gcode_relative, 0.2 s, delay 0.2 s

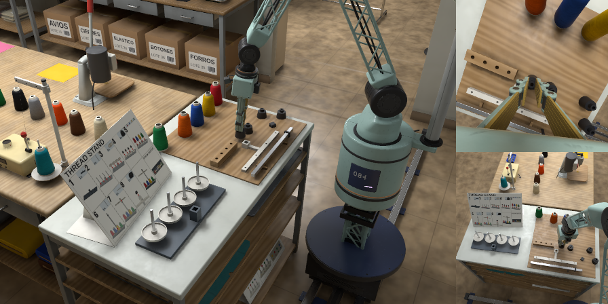R 278 -522 87, 2 -9 -100, -97 -26 0, 19. Camera 1784 256 1155, -71 -40 -58, -48 88 0

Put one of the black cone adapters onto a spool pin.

G91 G1 X22.5 Y1.0 Z39.2 A0.0 B0.0 C1.5 S0.0
